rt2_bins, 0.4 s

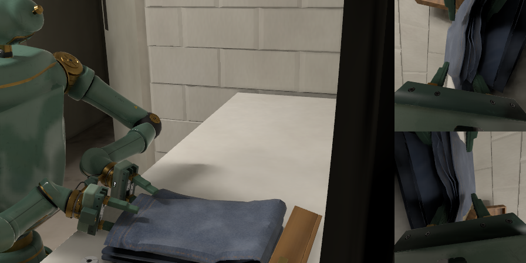R 462 -86 91, 93 22 -28, 27 8 96, 51. L 463 25 91, 93 -25 -28, -27 7 -96, 52. Base. Camera 1016 -1052 700, -34 88 -33, 94 35 -4

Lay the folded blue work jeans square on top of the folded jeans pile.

0 114 126 132 121 158 127 125 114 131 132 137 158 128 126 128 128 128
